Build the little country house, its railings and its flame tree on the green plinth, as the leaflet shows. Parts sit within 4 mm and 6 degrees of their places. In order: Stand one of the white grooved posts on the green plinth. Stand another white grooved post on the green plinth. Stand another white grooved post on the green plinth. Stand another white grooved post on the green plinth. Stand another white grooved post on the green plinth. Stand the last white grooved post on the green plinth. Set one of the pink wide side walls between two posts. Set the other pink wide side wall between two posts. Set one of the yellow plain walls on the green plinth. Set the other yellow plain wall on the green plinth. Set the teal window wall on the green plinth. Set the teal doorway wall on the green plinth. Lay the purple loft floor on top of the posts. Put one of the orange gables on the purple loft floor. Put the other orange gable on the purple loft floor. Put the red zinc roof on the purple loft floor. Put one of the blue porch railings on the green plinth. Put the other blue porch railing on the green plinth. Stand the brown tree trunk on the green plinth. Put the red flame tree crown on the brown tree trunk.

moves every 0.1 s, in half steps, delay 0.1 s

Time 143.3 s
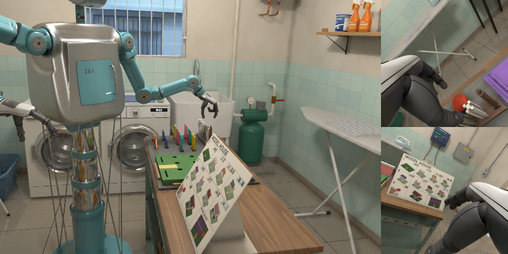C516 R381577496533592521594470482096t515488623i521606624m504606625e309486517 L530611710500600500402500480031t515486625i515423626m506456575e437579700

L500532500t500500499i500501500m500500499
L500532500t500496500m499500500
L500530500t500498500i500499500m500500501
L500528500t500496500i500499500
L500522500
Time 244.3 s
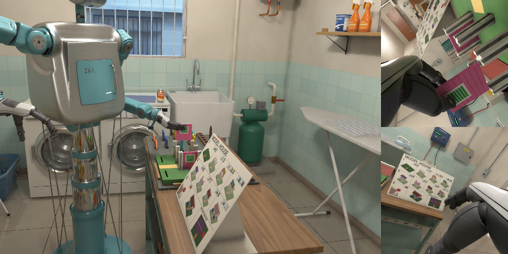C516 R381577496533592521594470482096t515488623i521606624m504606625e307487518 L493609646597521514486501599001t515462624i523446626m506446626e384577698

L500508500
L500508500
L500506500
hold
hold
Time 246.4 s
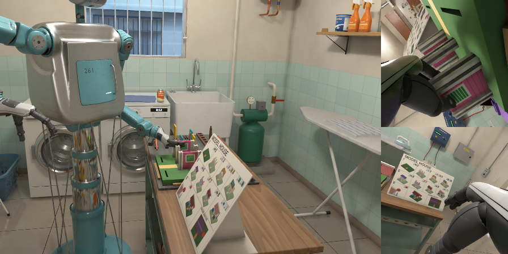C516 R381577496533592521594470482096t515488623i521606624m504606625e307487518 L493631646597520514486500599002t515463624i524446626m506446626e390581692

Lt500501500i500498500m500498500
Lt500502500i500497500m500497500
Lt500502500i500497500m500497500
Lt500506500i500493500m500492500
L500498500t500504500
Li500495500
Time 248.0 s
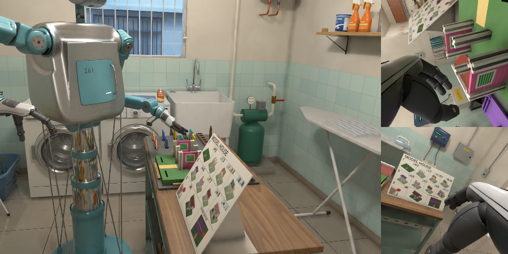C516 R381577496534592521594470482096t515488623i521606624m504606625e307487518 L494615651580556519471508595029t515475624i524431626m506431626e388578699

L513478528482476523500e513506498
L514482529481474521500e520504507
L514486529481472519500e523504511
L513490530481472519500e522504513
L513492530481472519500e524504515
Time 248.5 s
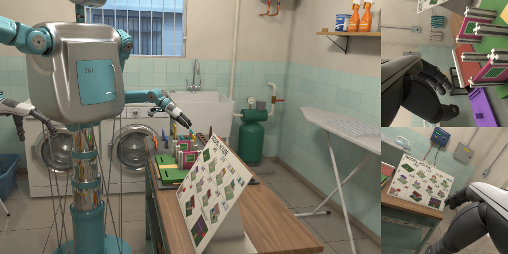C516 R381576496534592521594470482096t515488623i521606624m504606625e307487518 L497610659561575524447516583029t515475624i524431626m506431626e392580699

L514494532482470516500e526502518
L515498534482470516500e527500520
L515500534482470516500e527498520
L512502533484470515500e527496523
L513506535482468513500e526496525
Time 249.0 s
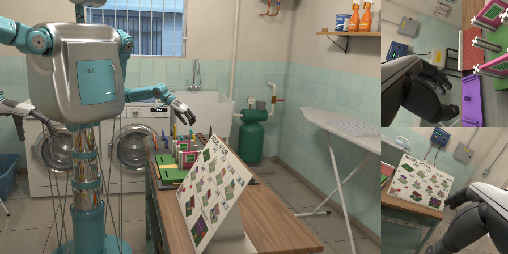C516 R381576496534592521594470482096t515488623i521606624m504606625e307487518 L500609668540589524422519560029t515475624i524431626m506431626e400580705

L513508535482468513500e525498517
L515508534482468513500e524498512
L513510535484468512500e522498509
L515514536484468512500
L513516535484468512500
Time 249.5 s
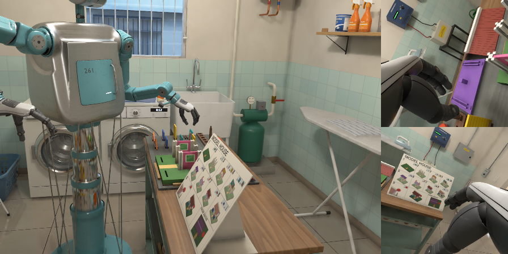C516 R381576496533592521594470482096t515488623i521606624m504606625e307487518 L503612677524595519407516534029t515475624i524431626m506431626e405579708

L513520535484468512500
L512524536486468511500e519502499
L513526538486468511500e521498505
L513532538486466511500e518504491
L513540538486466511500e516508478
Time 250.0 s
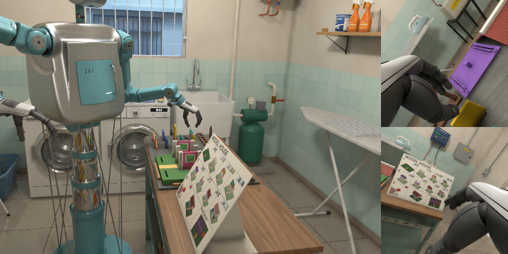C516 R381576496534592521594470482096t515488623i521606624m504606625e307487518 L506618686509599509400508503029t515475624i524431626m506431626e409580706

L511546532487470510500e514506482
L508548521492480506500e512500499
L504538512497490502500e508498511
L502520506498496501500e503498508
L500504503500498500500e500498503
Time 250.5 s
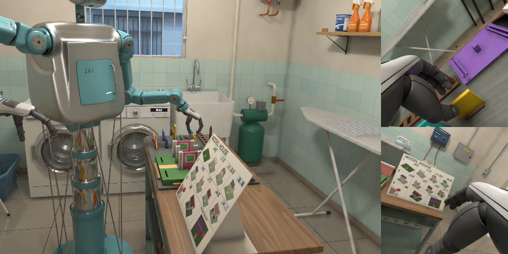C516 R381577496533592521594470482096t515488623i521606624m504606625e307487518 L508629693500600500402500480029t515475624i524431626m506431626e413581704

hold
hold
L502512499t500494500i500506500m500506500
L502524499500502500500
L502528499t500494500i500506500m500506500
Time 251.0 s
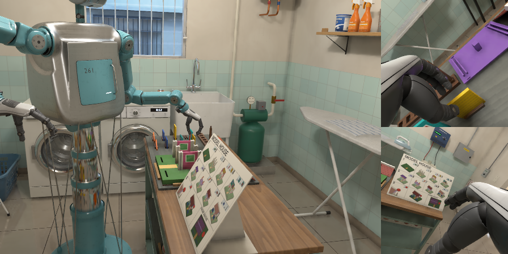C516 R381577496534592521594470482096t515488623i521606624m504606625e307487518 L508630693500600500402500479028t515474625i524432626m506432626e413581704

L500528500t500495500i500506500m500507500
L500522500t500495500i500506500m500506500
L500516500t500495500i500506500m500507499
Lt500495500i500507500m500507499
Lt500495500i500506500m500506500
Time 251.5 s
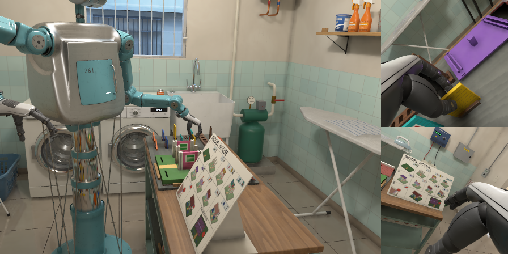C516 R381577496533592521594470482096t515488623i521606624m504606625e307487518 L508637693500600500402500480007t515465625i524442626m506443626e413582703

Lt500495500i500507500m500505500
Lt501496499i499502499m500501499
Lt501492497i499503498m500502498
Lt501488495i498504497m499503497
L500502500m499504497
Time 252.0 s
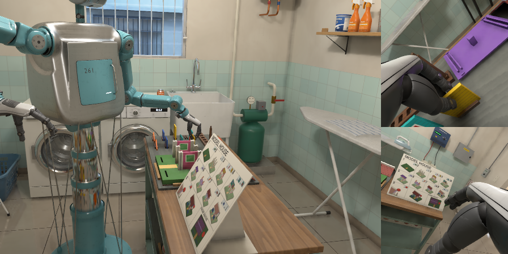C516 R381577496533592521594470482096t515488623i521606624m504606625e307487518 L508637693500600500402500480002t515463625i524446626m507446626e413582703

Lt501489496i499506498m499506497
hold
hold
L500482500
L500466497
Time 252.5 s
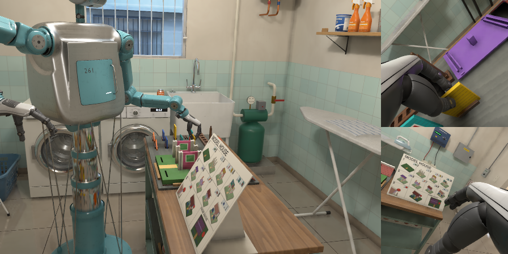C516 R381577496533592521594470482096t515488623i521606624m504606625e307487518 L508637693500600500402500480001t515462624i524446626m506446625e413582703

L500456487
L502452469
L507450442502500499500
L512452422e527508475
L515456412e539504479
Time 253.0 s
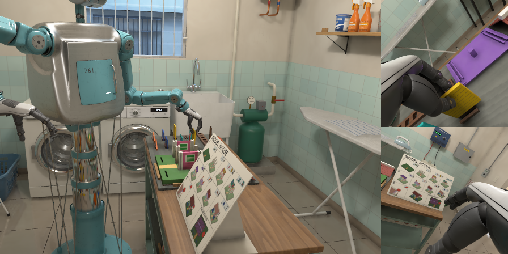C516 R381577496533592521594470482096t515488623i521606624m504606625e307487518 L509625684501600500402501480001t515462624i525446626m506446625e416583699

L516458411e542506466
L518460407499500498500e543506453
L519460404e551500462
L517462405e552498459
L515464406e552494456
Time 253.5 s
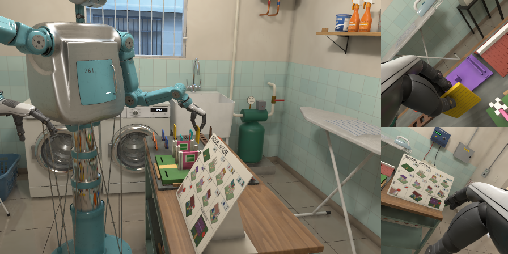C516 R381577496533592521594470482096t515488623i521606624m504606625e307487518 L514613659502600501402502480001t515462624i525446626m506446625e429583689

L509466404500500500500e551492455
L506466404e551488458
L497470402499500498500e546486454
L491474404e540486453
L486484414499502498500e537484463
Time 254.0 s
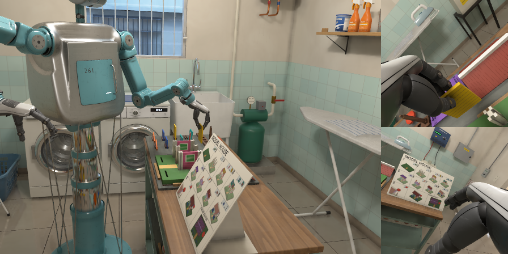C516 R381577496533592521594470482096t515488623i521606624m504606625e307487518 L515605633503600501402503479001t515462624i525446626m506446625e442580677

L483494430e532484476
L488512457500500500500e518492487
L492524479e501500492
L496518491
hold
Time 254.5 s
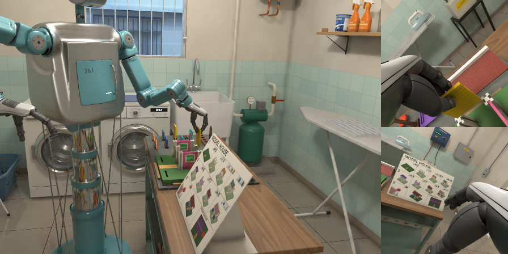C516 R381577496533592521594470482096t515488623i521606624m504606625e308487518 L512606620503600501402504480001t515462624i525446626m506446625e446578673

hold
hold
L501506502502498499500
L501510502
L500510500500498500500
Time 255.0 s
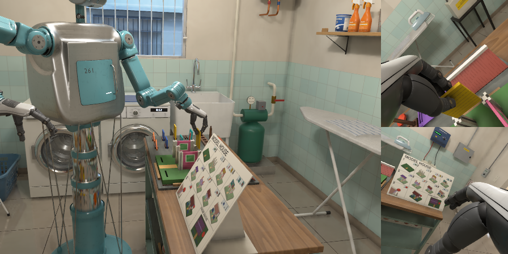C516 R381577496533592521594470482096t515488623i521606624m504606625e307487518 L512608620504600502402504479001t515462624i525446626m506446625e445578673

L500508500
L500508500
L500508500
L500506500
hold
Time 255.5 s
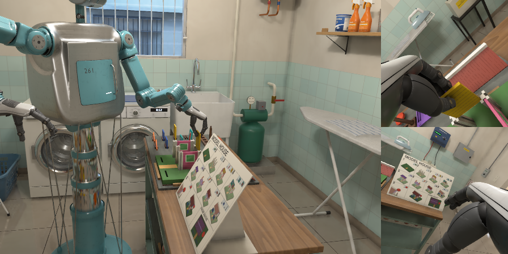C516 R381577496534592521594470482096t515488623i521606624m504606625e307487518 L512610620504600501402504478001t515462624i525446626m506446625e444579673

hold
hold
L500516500t502489497i498507498m500507497
L500534500
L500546500
L500552500e501500512
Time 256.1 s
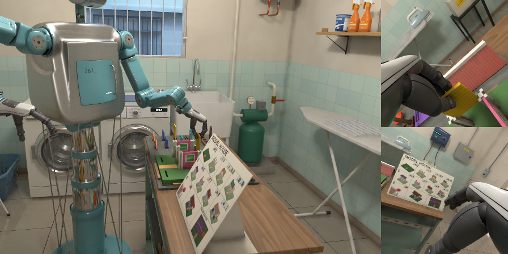C516 R381577496533592521594470482096t515488623i521606624m504606625e307487518 L512613620504600501402504478001t515463624i524447626m507446625e444579673

L498556501e509496516
L501552502e506498511
L500544500
L500534500
L500522500
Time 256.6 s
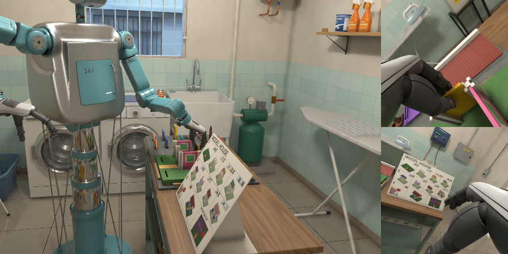C516 R381577496533592521594470482096t515488623i521606624m504606625e307487518 L512628620504600501402504478001t515463625i524447626m507446625e444579674

L500514500
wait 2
Lt501491497i499504498m499504498
L500500500t500497499i500501499m500501499
Lt500501500i500499500m500499500
Lt500501500i500499500m500499500
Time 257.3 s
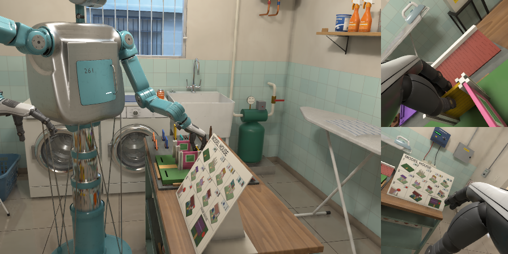C516 R381577496534592521594470482096t515488623i521606624m504606625e307487518 L512630620504600501402504478004t515464625i524446626m507445625e444579674

Lt500502500i500498500m500498500
Lt500502500i500498500m500498500
Lt500506500i500493500m500494500
Li499492500m500493500
Lt500503500
hold
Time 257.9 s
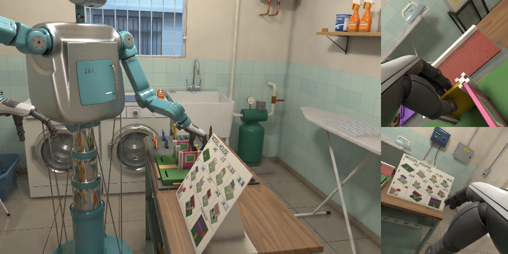C516 R381577496534592521594470482096t515488623i521606624m504606625e307487518 L512630620504600501402504478016t515470625i524438626m507439625e444579674

Li500499500
hold
L500492500t500504500i500496500m500496500
L500474500t500506500i500494500m500494500
L498462504
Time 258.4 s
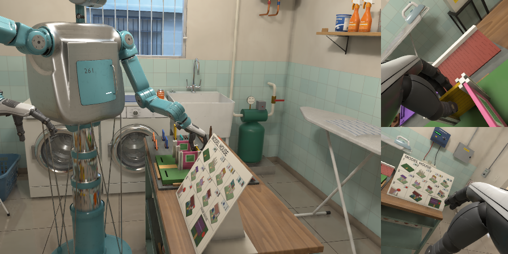C516 R381577496533592521594470482096t515488623i521606624m504606625e307487518 L512630620504600501402504478019t515470625i524436626m507436625e444579674

L497456510
L493462525
L486476552
L481488579
L476494595e475498593
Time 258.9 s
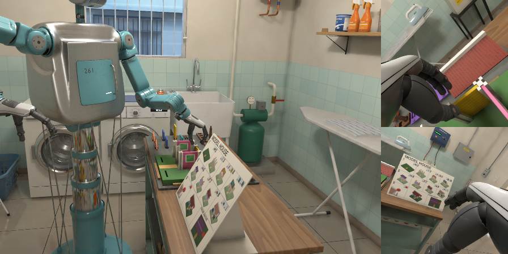C516 R381577496534592521594470482096t515488623i521606624m504606625e307487518 L510620626504600501402504478030t515476625i524431626m507431625e443580681

L475498603e472492600
L473502605e467486599
L473502605500500503500
L473502605
L473504605
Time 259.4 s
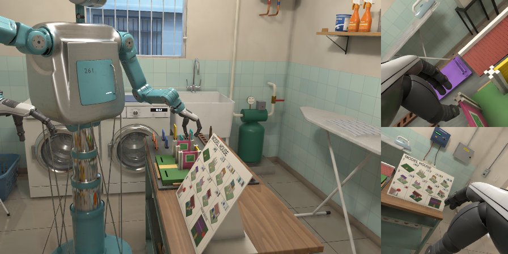C516 R381577496534592521594470482096t515488623i521606624m504606625e307487518 L503619656503600500402503479030t515476625i524431626m507431625e432575712

L473506605
L473506605
L473506605501500502500e457440579
L475506603
L475508603
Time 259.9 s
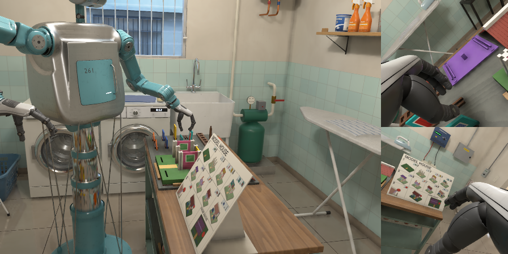C516 R381576496534592521594470482096t515488623i521606624m504606625e307487518 L495621684502600501402502479030t515476625i524431626m507431625e419561734

L473508605500500500500
L473506605
L473508605501500502500
L474510606
L473510605500500503500e447466512
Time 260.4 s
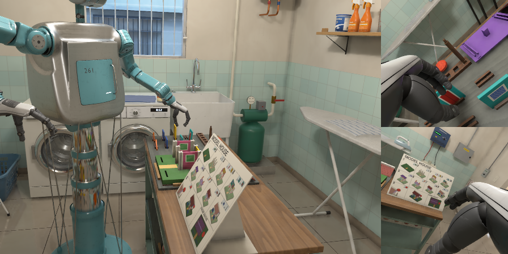C516 R381577496534592521594470482096t515488623i521606624m504606625e307487518 L489623709502600500402502479030t515476625i524431626m507431625e408548744

L473510605e440484500
L473512602e448492494
L476512595e462496493
L482516576e475500493
L487524547e487514490
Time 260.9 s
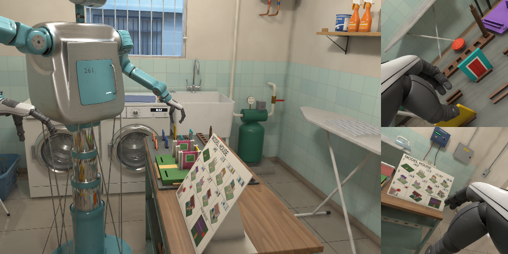C516 R381576496534592521594470482096t515488623i521606624m504606625e307487518 L482626737500600500402500479030t515476625i524431626m507431625e395542745

L494522522e493520488
L498512507e497514492
Le499504498
hold
hold
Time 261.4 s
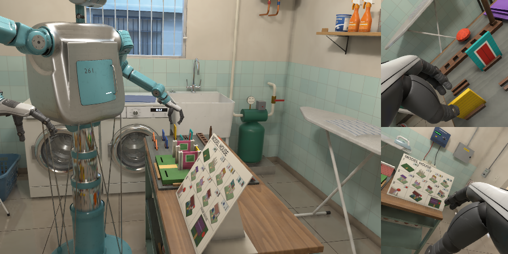C516 R381577496533592521594470482096t515488623i521606624m504606625e308487518 L480630744500600500402500479030t515476625i524431626m507431625e394545743

L500512497500502500500t501493500i500506500m500505500
L500524497
L500530500i500506500m500505500
L500528500t500495500i500506500m500505500
L500522500t500495500i500506500m500505500
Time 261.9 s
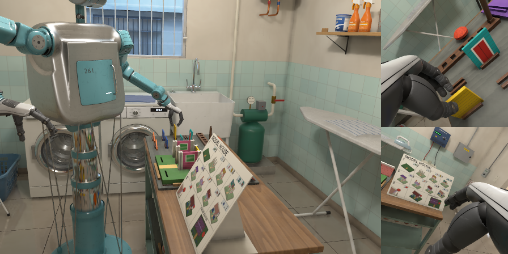C516 R381577496533592521594470482096t515488623i521606624m504606625e308487518 L480634743500600500402500480018t516469625i524437626m507436625e395548742

L500518500t500495500i500506500m500505500
Lt500495500i500506500m500505500
L500502500t500495500i500506500m500505500
Lt499495500i500507500m500506500
Lt500500499i500502499m500506499
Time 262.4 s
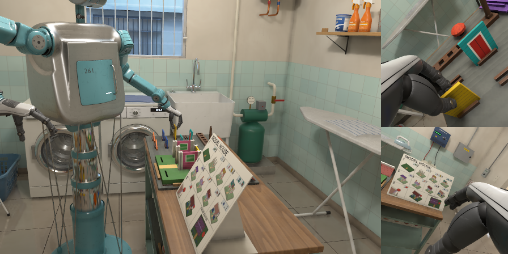C516 R381577496533592521594470482096t515488623i521606624m504606625e308487518 L480637743501600500402501480004t516463625i524444626m507443626e396549741

Lt500496498i499504498m499501499
Lt501491497i499504498m499501498
Lt501486496i499505498m499502498
Lt501486496i499506498m500504498
Li498507498
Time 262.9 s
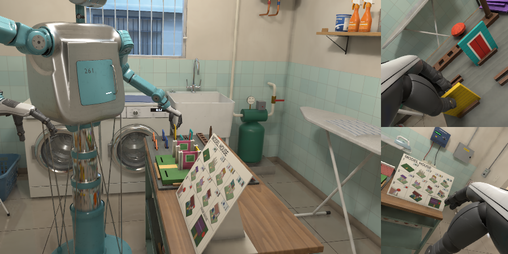C516 R381577496533592521594470482096t515488623i521606624m504606625e308487518 L480637743500600500402500480002t515462624i524446626m506445625e396549741

Lt501488496
L500498500
L500482500
L500462497
L503446488e486478508
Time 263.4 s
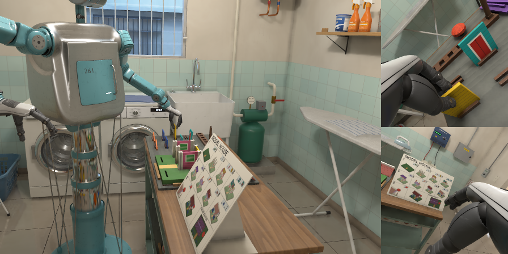C516 R381577496533592521594470482096t515488623i521606624m504606625e308487518 L480636743500600500402500480001t515462625i524446626m507445625e395548741

L505438474e475496493
L514438448e470532470
L522442422e479562451
L525452407e498562454
L526460401
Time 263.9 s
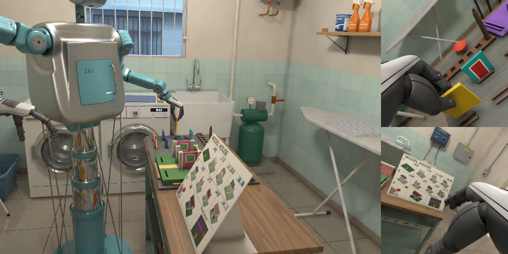C516 R381577496533592521594470482096t515488623i521606624m504606625e307487518 L483620732501600500402501480001t515462624i524446626m507445625e389553736

L528468397
L528472397500500497500
L528476397
L529478394
L529480394
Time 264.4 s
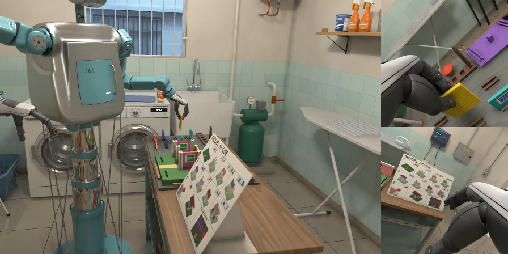C516 R381577496533592521594470482096t515488623i521606624m504606625e307487518 L491611702502600501402502480001t515462624i524446626m507445625e400569724

L529480394
L529482394
L529484394499500498500
L529486394
L529486394
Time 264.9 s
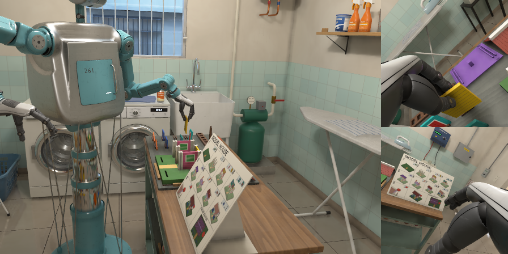C516 R381577496533592521594470482096t515488623i521606624m504606625e307487518 L499606674503600501402503480001t515462624i524446626m507445625e418580707

L528486393
L527490395e559512422
L526494401500500497500e551506428
L523500413
L515512439
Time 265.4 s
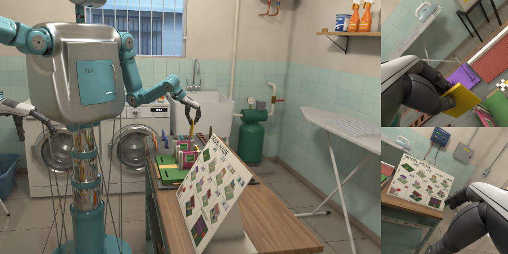C516 R381577496533592521594470482096t515488623i521606624m504606625e308487518 L506604646504600501402504479001t515462624i524446626m507445625e432583687

L507520465
L502516486
hold
hold
hold
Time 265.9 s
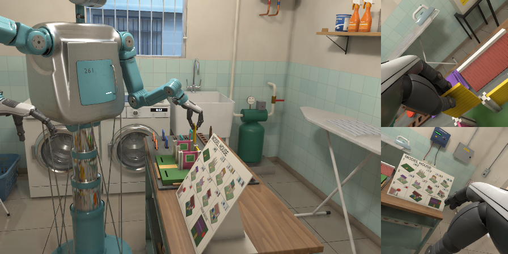C516 R381576496533592521594470482096t515488623i521606624m504606625e307487518 L508607639504600501402504480001t515462624i524446626m507445625e433583683

L501502502500492497500t502489497i498508497m499505498
L501506502498486494500e499500498
L500506500499488496500
L500506500
L499506498e506498508
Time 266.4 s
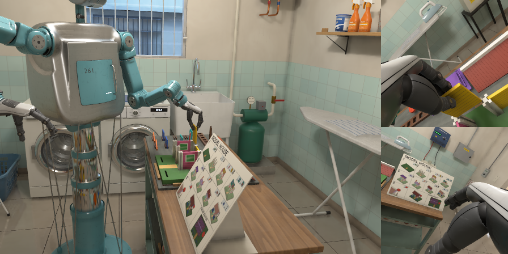C516 R381577496534592521594470482096t515488623i521606624m504606625e307487518 L508608639507600501404507472001t515462625i524447626m506445625e432583683

L500508500e509496516
L501508502e506496511
L500508500
L500506500
hold
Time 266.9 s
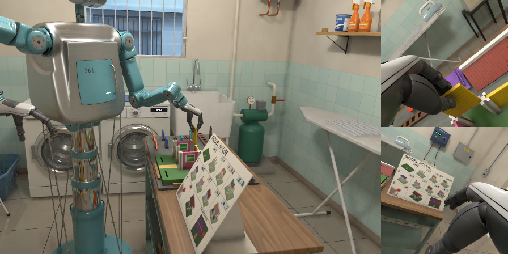C516 R381577496534592521594470482096t515488623i521606624m504606625e307487518 L508610639506600501404507472001t515462625i524447626m506445625e433582685

hold
hold
L500516500
L500532500
L498546501
L500554500
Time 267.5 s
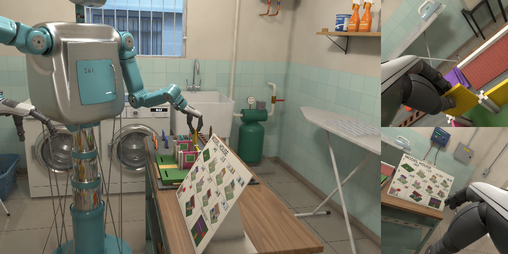C516 R381577496533592521594470482096t515488623i521606624m504606625e307487518 L508614639506600501404506472001t515462625i524447626m506445625e432583685

L499556498
L499552498
L500542500
L500534500498500501500
L500524500
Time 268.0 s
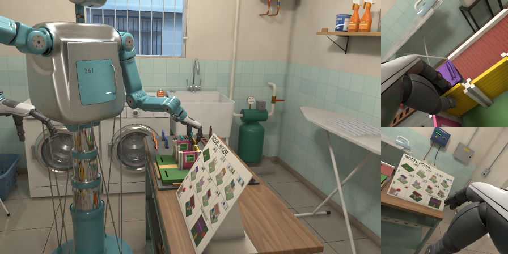C516 R381577496533592521594470482096t515488623i521606624m504606625e307487518 L508627639506600501404506472001t515462625i524447626m506445625e430583685

L500514500
L500506500
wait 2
L500500500t501494498i499504499m500503499
Lt499500500i500501500m500501500
Lt500501500i500499500m500499500
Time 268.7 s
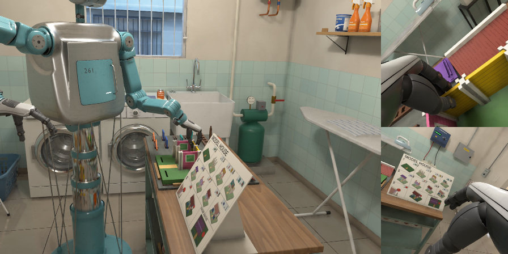C516 R381577496534592521594470482096t515488623i521606624m504606625e307487518 L508630639506600500404506472003t515463625i524446626m506445626e429584685

L500500500t500501500i500498500m500498500
Lt500502500i500496500m500497500
Lt500503500m500497500
Lt500507499i500491499m500492499
Lt501505499i500493499m500495499
Lm500496500
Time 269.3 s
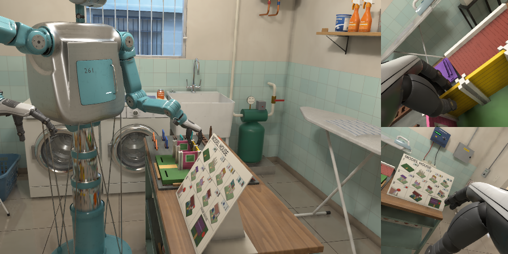C516 R381577496534592521594470482096t515488623i521606624m504606625e307487518 L508630639506600500404506472014t515468625i524440626m506438625e429584685

L500496500
L500482500t500506500i500494500m500494500
L501468502m500494500
L500458503e510498507
L497456510501500502500
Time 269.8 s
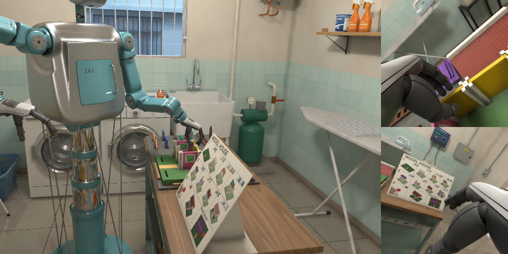C516 R381577496534592521594470482096t515488623i521606624m504606625e307487518 L508626639506600500404506472028t515475624i524432625m506431625e430583686

L489466533501502502500
L481482559
L473496582500504503500
L470504594
L468510598500504503500
